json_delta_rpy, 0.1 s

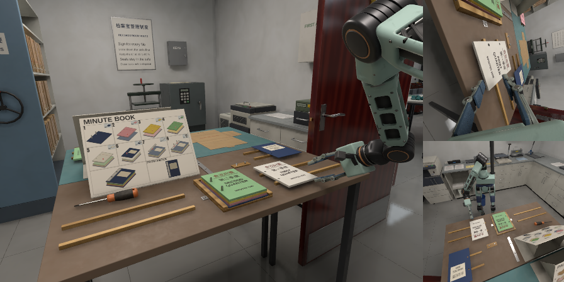R 680 -96 62, 80 26 -54, 52 15 84, 50. Base. Camera -51 425 411, 95 -17 -27, -19 -98 -3

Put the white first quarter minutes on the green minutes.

{"arm": {"position": {"x": 1.3, "y": -2.6, "z": -1.0}}}
